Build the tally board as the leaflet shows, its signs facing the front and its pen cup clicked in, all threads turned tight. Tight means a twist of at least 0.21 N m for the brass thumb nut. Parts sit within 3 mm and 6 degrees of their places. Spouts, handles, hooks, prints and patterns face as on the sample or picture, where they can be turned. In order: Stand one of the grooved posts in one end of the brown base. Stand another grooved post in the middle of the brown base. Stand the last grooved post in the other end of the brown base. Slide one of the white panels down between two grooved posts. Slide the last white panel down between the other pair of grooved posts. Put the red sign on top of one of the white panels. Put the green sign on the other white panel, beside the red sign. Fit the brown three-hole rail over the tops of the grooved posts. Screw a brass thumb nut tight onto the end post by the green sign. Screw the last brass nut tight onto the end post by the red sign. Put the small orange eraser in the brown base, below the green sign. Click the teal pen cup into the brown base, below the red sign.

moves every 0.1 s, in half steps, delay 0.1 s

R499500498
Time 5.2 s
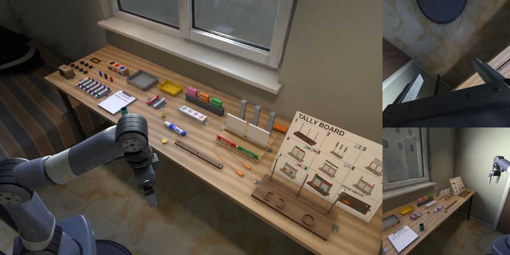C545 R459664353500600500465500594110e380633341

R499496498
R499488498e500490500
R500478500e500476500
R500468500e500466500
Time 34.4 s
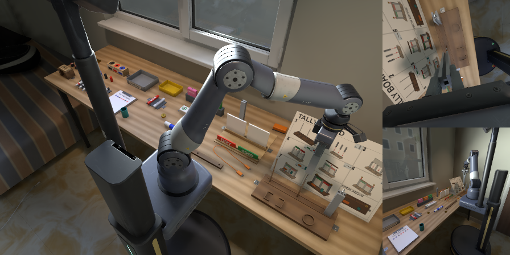C545 R600676391500600500437500422019e520589392

R497510500
R497510500
R497510500
R499510498
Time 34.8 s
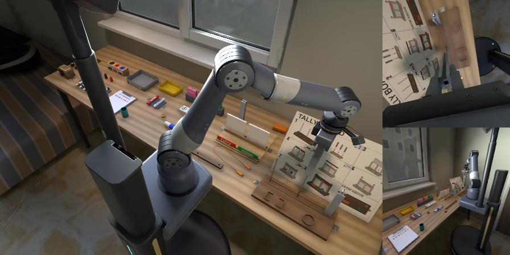C545 R600679391500600500437500422019e520590392

R500506500
R500502500
hold
hold
R497512500
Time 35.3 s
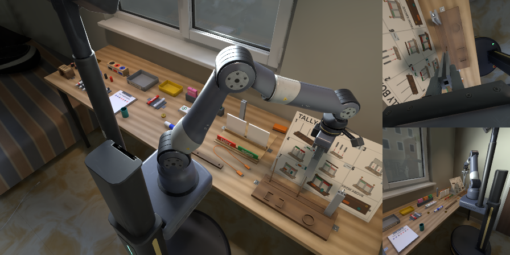C545 R600680391500600500437500422019e521590392

R497528500
R500554500
R500574500
R500590500
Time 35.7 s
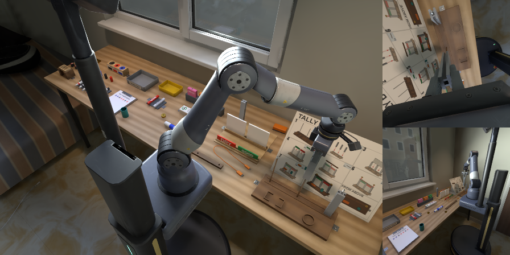C545 R600686391500600500437500422019e523591392

R500592500
R500590500
R498584501
R498568501
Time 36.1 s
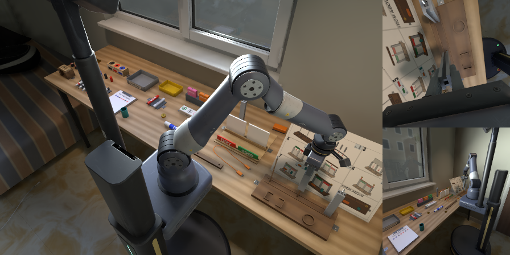C545 R600707390500600500437500422019e532597392

R500548500
R500532500
R498520501
R498508501
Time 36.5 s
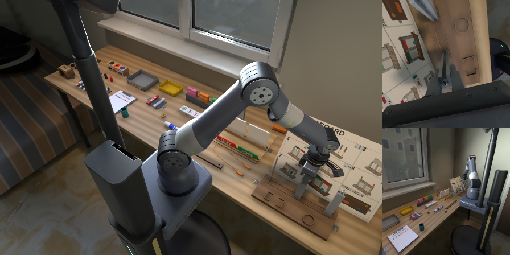C545 R600719390500600500437500422019e538602392

hold
hold
R500500500500500500516
hold
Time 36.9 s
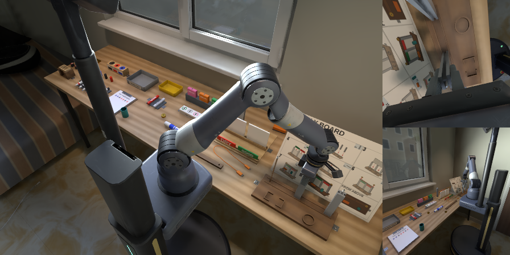C545 R600720391500600500437500422019e538603392

hold
hold
hold
hold
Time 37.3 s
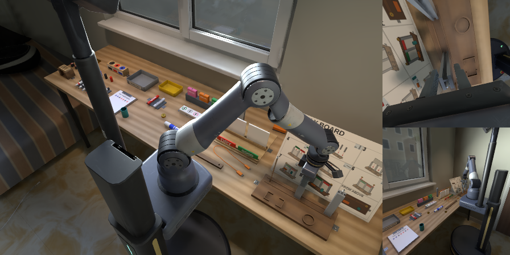C545 R600720391500600500437500422035e538603392

hold
R498484501500500500509
R498464501
R497436500
R497414500
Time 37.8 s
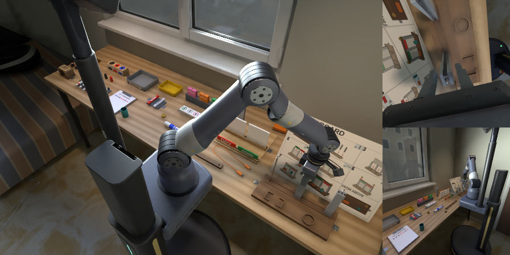C545 R600717391500600500437500422044e537601392

R497414505
R493430513
R486448537
R477464564
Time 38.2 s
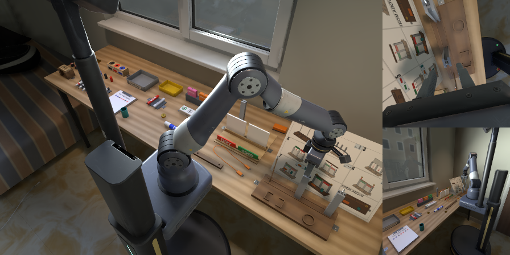C545 R599699392500600500437500422044e528594393

R466476593
R460484610
R456494616
R454498620
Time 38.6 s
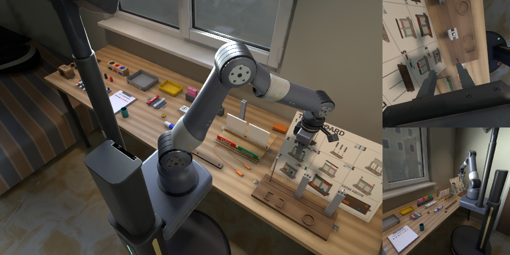C545 R593694411500600500437500422044e521590400

R455500621
R454502623
R454504623
R457504620
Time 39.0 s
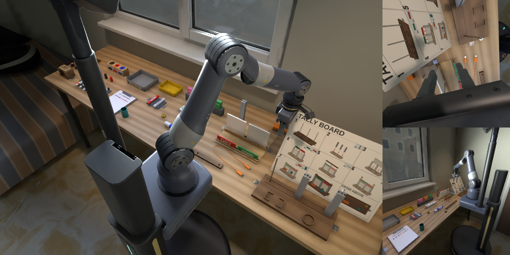C545 R583694438500600499437499422044e517589410

R455504621
R456502619
R454504623
R455506621
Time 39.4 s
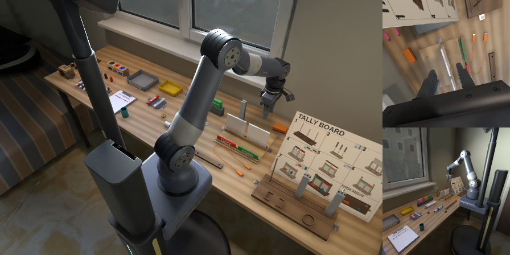C545 R573695464500600499437499422044e515592422

R457510617
R458514615
R458522609
R464528597
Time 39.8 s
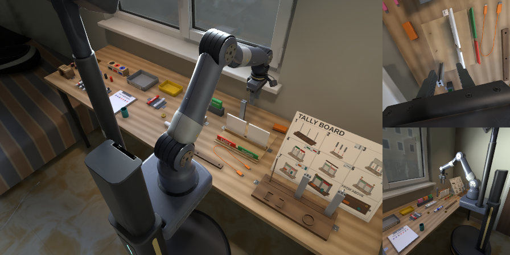C545 R565696487500600499437499422044e514598435

R476530567
R485532542
R492526519
R497520505
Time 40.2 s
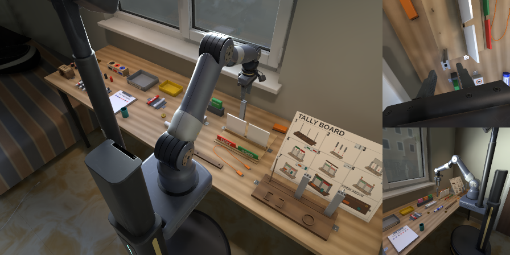C545 R558704507500600499437499422044e514605446

R499510498
hold
hold
hold
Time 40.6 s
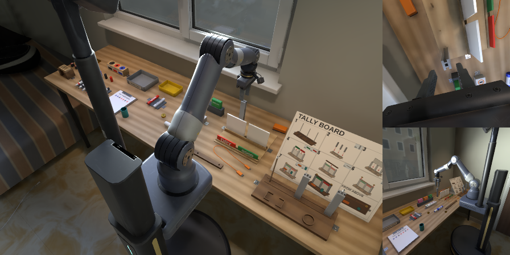C545 R557707508500600500437500422044e515607447

hold
R500498497
R501498494
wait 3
R500508497500500500494
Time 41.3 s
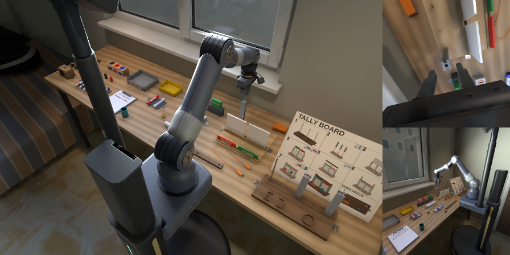C545 R557707508500600500437500422044e515606447

R500522497
R500540497
R499552498
R499552498
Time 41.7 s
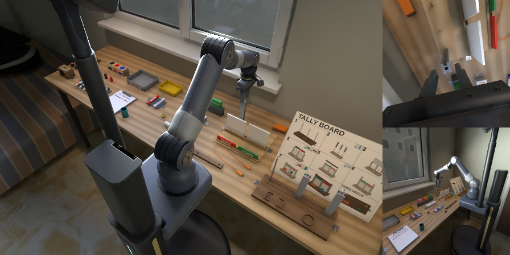C545 R558712508500600500437499422038e516609449

R499542498
R500528497
R500518497
hold
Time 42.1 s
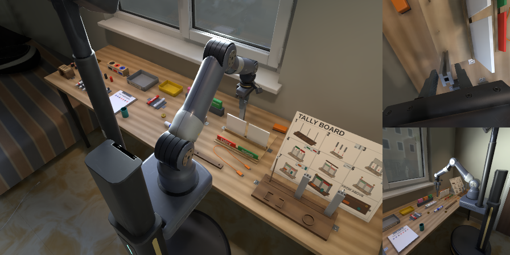C545 R557721508500600499437499422038e518613451

R499502498
hold
hold
R500498497500500500462
hold
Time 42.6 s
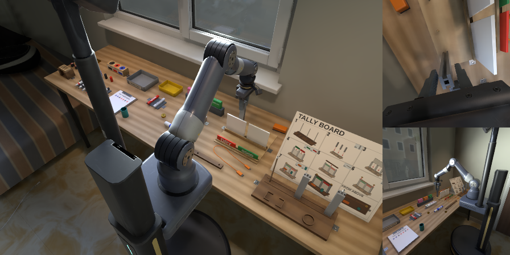C545 R557723508500600500437499422038e518613452

hold
R499498498
hold
hold
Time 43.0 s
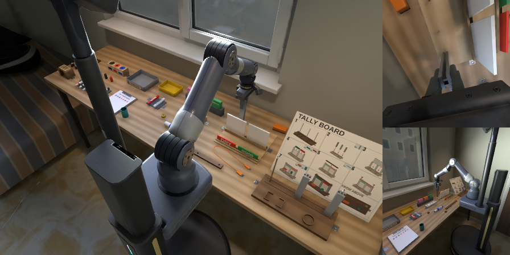C545 R557723507500600499437499422020e518613452

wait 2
R500484497
R500466497
R500440497
R499420496
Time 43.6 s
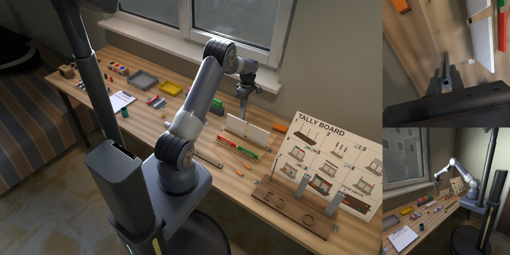C545 R557719507500600499437499422019e517612451

R502418486
R503426475
R506434459
R509436447
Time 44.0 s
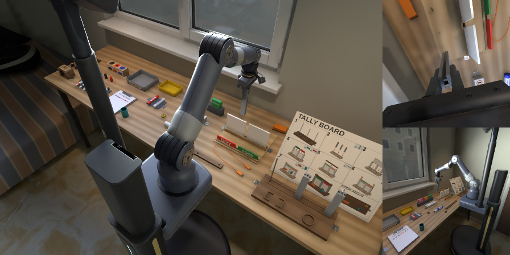C545 R558705506500600500437500422019e514604445

R511438433
R514442420
R517446405
R519452394
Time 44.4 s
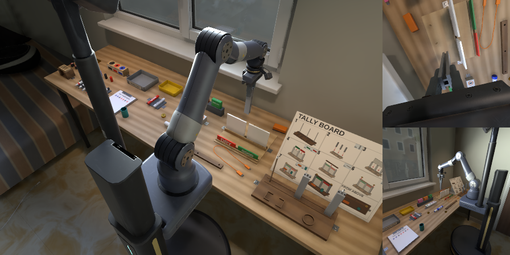C545 R561690491500600500437500422019e511595433

R520458390
R520460386
R522464379
R522468379
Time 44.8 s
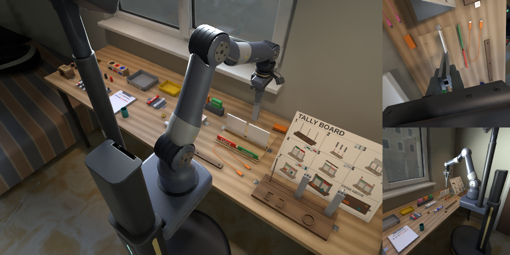C545 R565680468500600500437500422019e506587418

R523470380
R523470380
R521472382
R521472382
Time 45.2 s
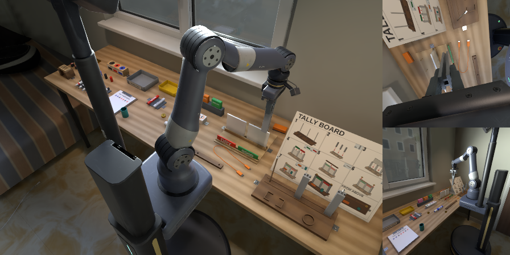C545 R570673441500600500437500422019e500582406

R520478390
R519488401
R514500428
R510508451
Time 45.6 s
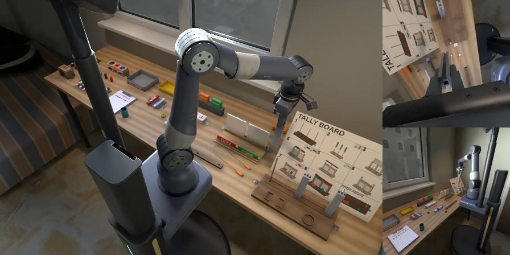C545 R574669417500600500437500422019e497581398

R505514471
R502514486
R502510496
hold
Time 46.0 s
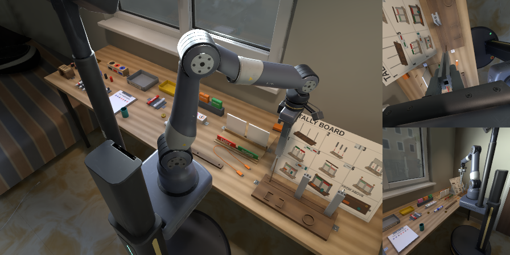C545 R576671410500600500437500422019e498581397

hold
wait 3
R498500501
hold
hold
